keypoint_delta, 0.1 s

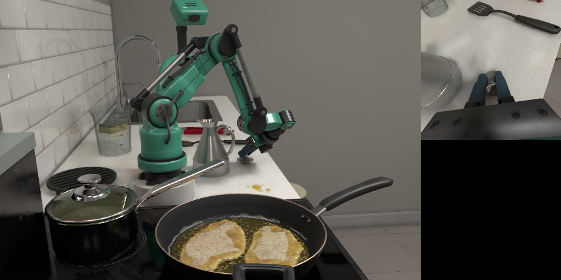R 92 339 1107, -52 64 56, 74 0 68, 15. Camera 368, -1 26 97, 100 2 0

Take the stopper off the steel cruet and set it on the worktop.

R501501500478499480522499521
